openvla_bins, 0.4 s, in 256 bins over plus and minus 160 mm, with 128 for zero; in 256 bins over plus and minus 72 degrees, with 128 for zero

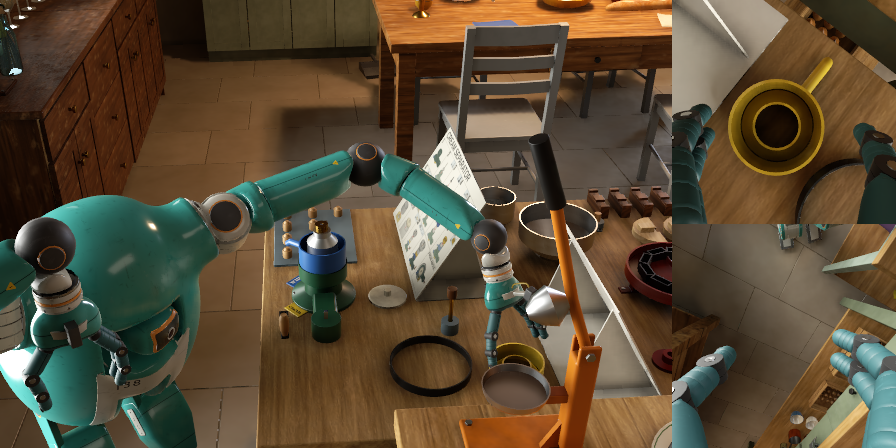R -358 228 1110, 3 86 52, 84 -30 46, 86, tips 0 -53 145, 12 51 147, -12 51 147. L 369 248 1611, 27 95 18, -79 32 -53, 126, tips 0 73 146, 12 -72 147, -12 -72 147. Base. Camera 1871, -2 -86 -51

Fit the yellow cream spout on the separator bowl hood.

128 128 128 128 128 128 175 128 128 128 128 128 128 128 128 128 131 135 134 128 128 128 255 128 128 128 128 128 128 128 128 128 128 128 128
